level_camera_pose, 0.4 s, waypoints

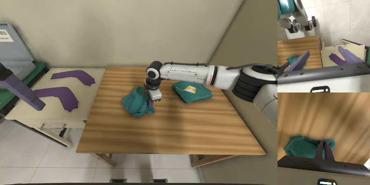R 66 522 355, -1 100 0, 26 0 -97, 8. L -358 250 170, 0 100 0, -100 0 0, 128. Base. Head 0 49. Camera 542, 0 75 66, 100 0 0
R516631339499600500526500403008 L411562292500600500400500500128 B500500500 E500500

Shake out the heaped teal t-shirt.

R516623339501600500529500404008 L411562293
